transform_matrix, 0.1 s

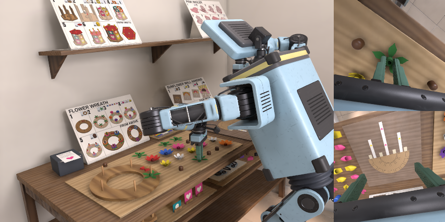R 424 -370 285, 0 0 -100, 0 100 0, 110. L 333 170 27, 0 0 -100, -33 94 0, 17. Base. Camera -467 1177 600, 68 -69 -26, -72 -69 -6
right matrix: -1.000 0.000 0.001 0.424 0.000 1.000 0.000 -0.370 -0.001 0.000 -1.000 0.285; gripper: 0.110
left matrix: -0.943 -0.333 -0.003 0.333 -0.333 0.943 0.003 0.170 0.002 0.004 -1.000 0.027; gripper: 0.017
base: 0.000 0.000 0.000

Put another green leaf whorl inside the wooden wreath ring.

left matrix: -0.923 -0.384 -0.002 0.337 -0.384 0.923 0.004 0.192 0.001 0.004 -1.000 0.039; gripper: 0.008
